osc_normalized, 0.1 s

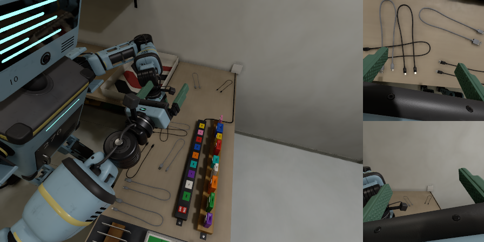R 535 47 477, 17 97 19, 93 -23 30, 110. L 470 221 170, 31 -2 -95, -10 -99 -1, 110. Base. Camera 641 -330 767, -9 67 -73, 97 23 9

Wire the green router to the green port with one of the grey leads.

[0.118, -0.047, -0.103, 0.013, 0.193, -0.131, -1.00, 0.000, 0.000, 0.000, 0.000, 0.000, 0.000, -1.00, 0.000, 0.000, 0.000]
